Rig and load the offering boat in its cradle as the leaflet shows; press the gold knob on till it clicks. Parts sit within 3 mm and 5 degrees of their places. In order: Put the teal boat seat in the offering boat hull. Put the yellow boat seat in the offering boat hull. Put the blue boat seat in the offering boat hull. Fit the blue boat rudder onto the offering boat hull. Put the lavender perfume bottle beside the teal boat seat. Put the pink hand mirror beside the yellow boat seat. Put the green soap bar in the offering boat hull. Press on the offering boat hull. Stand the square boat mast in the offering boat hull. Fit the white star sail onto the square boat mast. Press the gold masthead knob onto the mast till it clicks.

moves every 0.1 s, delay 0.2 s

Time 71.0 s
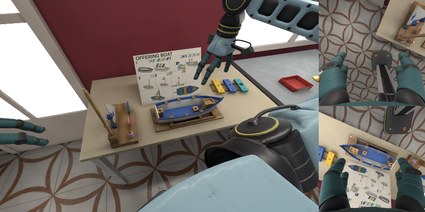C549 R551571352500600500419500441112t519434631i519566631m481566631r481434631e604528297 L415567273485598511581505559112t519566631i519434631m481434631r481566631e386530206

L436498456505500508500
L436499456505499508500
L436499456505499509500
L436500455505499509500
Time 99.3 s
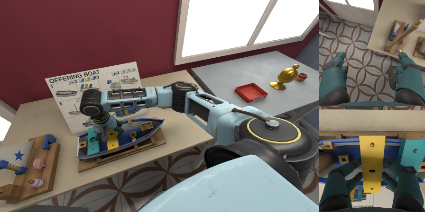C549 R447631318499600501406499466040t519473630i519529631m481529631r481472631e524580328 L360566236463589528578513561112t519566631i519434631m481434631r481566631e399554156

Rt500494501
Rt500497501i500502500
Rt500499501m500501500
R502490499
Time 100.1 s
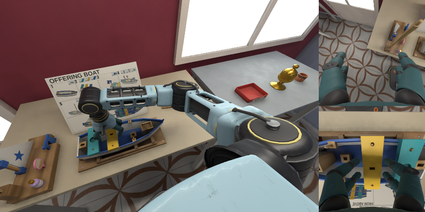C549 R448627318499600501406499466053t519465631i519534631m481534631r481465631e524579328 L360566235463589528578513561112t519566631i519434631m481434631r481566631e399554156

R525461520499536499500t500499500e518480513
R533469528499541498500e528472517
R539474532499544498500e535475516
R542479535499545498500e538483512
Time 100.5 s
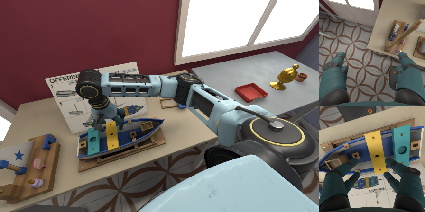C549 R453614322500600500400500496057t519463631i519536631m481536631r481463631e527574331 L360566236463589528578513561112t519566631i519434631m481434631r481566631e399554156

R545483536499545498500e540488509
R546486538499545499500e541492506
R547489539500545498500
R548492539500545498500
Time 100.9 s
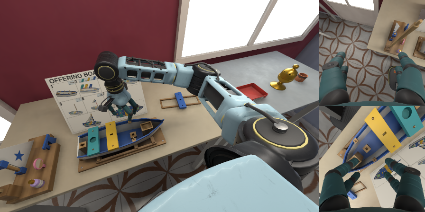C549 R466607333501600499410501544057t519463631i519536631m481536631r481463631e539568336 L360566235463589528578513561112t519566631i519434631m481434631r481566631e398554156

R549494539501545498500
R550496539501545498500
R551498539501545498500
R551501539501545498500
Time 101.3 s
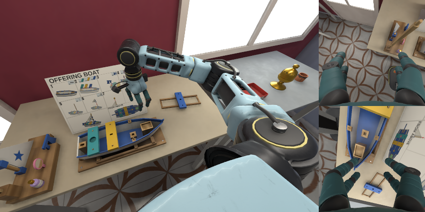C549 R481604346502600498444503583057t519463631i519536631m481536631r481463631e552566336 L359566235463589528578513561112t519566631i519434631m481434631r481566631e398554156

R551503539501545499500
R551505539502544499500
R551508539502544499500
R551511538502544498500
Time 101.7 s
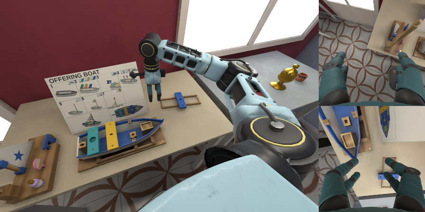C549 R497604359502600497491503600057t519463631i519536631m481536631r481463631e565565334 L359566235463589528578513561112t519566631i519434631m481434631r481566631e398554156

R550514537502545499500
R549518536502545499500e521495491
R548521535502545500500
R546527533502545500500
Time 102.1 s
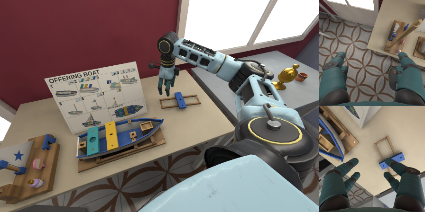C549 R513608372502600498541501591057t519463631i519537631m481536631r481463631e574564331 L359566235463589528578513561112t519566631i519434631m481434631r481566631e398554156

R544533531502545500500
R539540527502544500500
R533546523502544500500
R524547517502539500500
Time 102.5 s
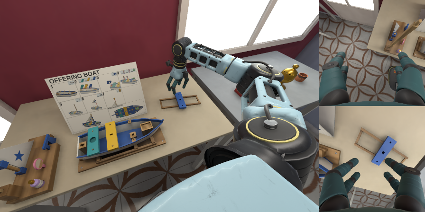C549 R527618383501600498580500560057t519463631i519537631m481536631r481463631e579564328 L359566235463589528578513561112t519566631i519434631m481434631r481566631e398554156

R516544511502531500500
R508536505502520500500
R504528501
R501518499
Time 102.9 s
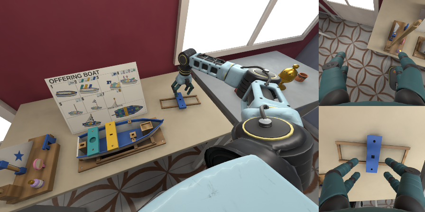C549 R535632388500600499598500522057t519463631i519537631m481536631r481463631e580567327 L359566235463589528578513561112t519566631i519434631m481434631r481566631e398554156

hold
hold
R500501499
hold
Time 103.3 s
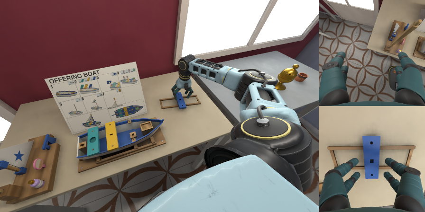C549 R536638389500600500599499516057t519463631i519537631m481536631r481463631e579569327 L359566235463589528578513561112t519566631i519434631m481434631r481566631e398554156

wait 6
R500508500
R501516501
R501523501
R501524501
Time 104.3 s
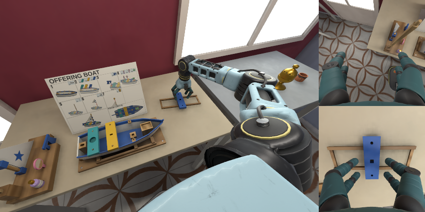C549 R535639389500600500599499516057t519463631i519537631m481536631r481463631e579570327 L359566235463589528578513561112t519566631i519434631m481434631r481566631e398554156

R501521500
R501516499500501500500
hold
R501504499
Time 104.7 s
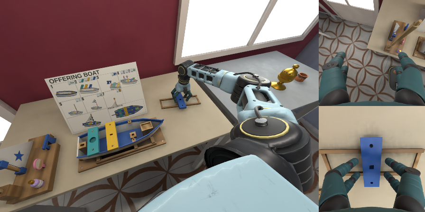C549 R536647389500600500599500516057t519463631i519537631m481536631r481463631e577573327 L359566235463589528578513561112t519566631i519434631m481434631r481566631e398554156

hold
Rt500505500i500495500m500495500r500505500
hold
Rt500505500m500495500r500505500
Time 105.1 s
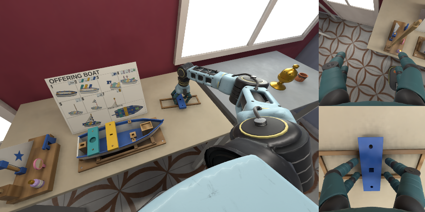C549 R536649389501600500599499515057t519463631i519537631m481536631r481463631e576574327 L359566235463589528578513561112t519566631i519434631m481434631r481566631e398554156

Rt500505500i500495500m500495500r500505500
Rt500505500i500495500m500495500r500505500
Rt500505500i500495500m500495500r500505500
Rt500505500i500495500m500495500r500505500
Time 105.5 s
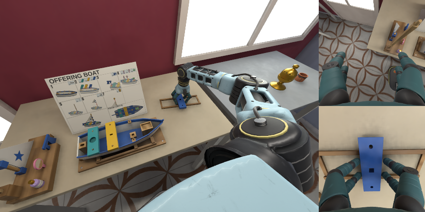C549 R536649389501600500599499515047t519469631i519532631m481531631r481468631e576574327 L359566235463589528578513561112t519566631i519434631m481434631r481566631e398554156

Rt500504499i500494499m500494499r500506499
Rt500514496i500478494m500478494r500521494
Rt500524491i500464485m500464485r500535486
R500497499t500526489i500460481m500460481r500539482
R500485499r500538482
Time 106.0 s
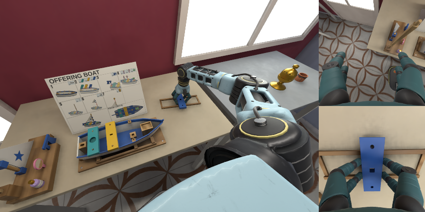C549 R536649389501600500599499516039t519473631i519528631m481528631r481472631e576574327 L359566235463589528578513561112t519566631i519434631m481434631r481566631e398554156

R501472496500500501500t500525490
R507466481
R512468462499500502500
R516483449499500501500
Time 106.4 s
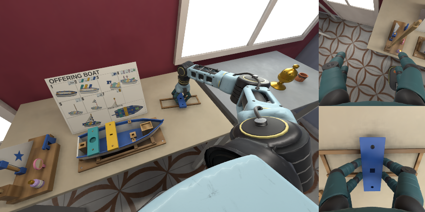C549 R536646389500600500599500515037t519474630i519528631m481527631r481474631e577572327 L359566235463589528578513561112t519566631i519434631m481434631r481566631e398554156

R517497446499500500500
R514506456
R510508468499500499500
R506507481
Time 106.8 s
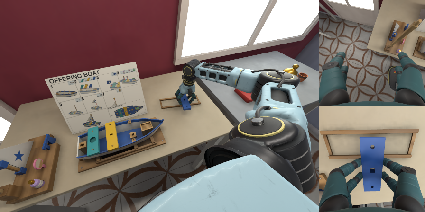C549 R540639376499600501599501516037t519474630i519528631m481527631r481474631e590564321 L359566235463589528578513561112t519566631i519434631m481434631r481566631e398554156

hold
hold
hold
hold
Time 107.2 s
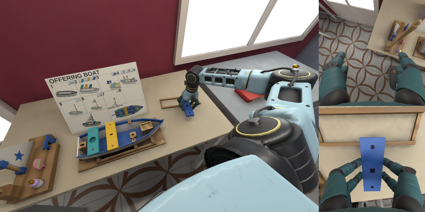C549 R542641368500600500599500516037t519474630i519528631m481527631r481474631e594561318 L359566236463589528578513561112t519566631i519434631m481434631r481566631e398554156

hold
R501497499 L501498499
R500493499e500493500 L501493499e499494501
R500485500e500486500 L501486499e500486501
R500478500e499478501 L500478499e500478500
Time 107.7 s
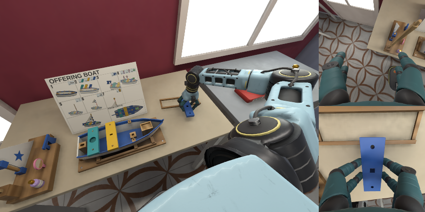C549 R542641368500600500599500516037t519474630i519528631m481527631r481474631e594561318 L359566236463589528578513561112t519566631i519434631m481434631r481566631e398554156

R501471499e500472500 L500471499e499472501
R501464499e501468499 L500464499e498468502
R501463499e501468499 L501464499e498468502
R500466499t500524491e500469500 L501467499e499469501
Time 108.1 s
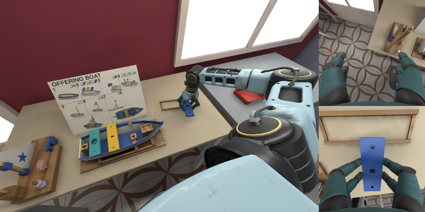C549 R542641368500600500599500516037t519474630i519528631m481527631r481474631e594560318 L359566236463589528578513561112t519566631i519434631m481434631r481566631e398554156

R500469499e500470500 L501468499e500469500
R500469499e500470500 L500469499e500469500
R501469499e500470500 L500469499e500469500
R501470499e500470500 L501470499e500470500
